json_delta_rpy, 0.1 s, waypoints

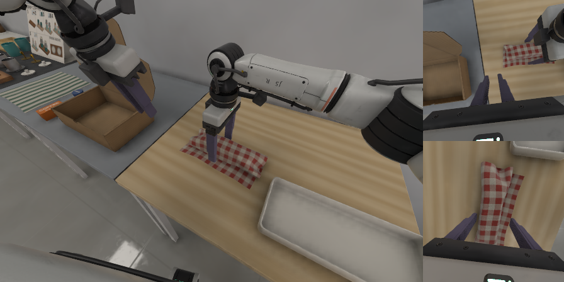R 489 60 42, -1 0 -100, -95 31 1, 97. L 454 258 180, 28 -8 -96, -30 -95 -1, 26. Base. Camera 148 17 433, 67 14 -73, 21 -98 0

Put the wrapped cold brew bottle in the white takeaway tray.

{"right": {"position": {"x": 7.6, "y": -3.4, "z": -0.1}, "rotation": {"roll": 0.0, "pitch": -0.8, "yaw": 0.0}, "grip": 0.45}, "left": {"position": {"x": -0.1, "y": 0.1, "z": -0.5}, "rotation": {"roll": -0.4, "pitch": -0.5, "yaw": -0.2}}, "base": {"forward": -0.3, "left": 0.0, "turn_left": 0.0}}
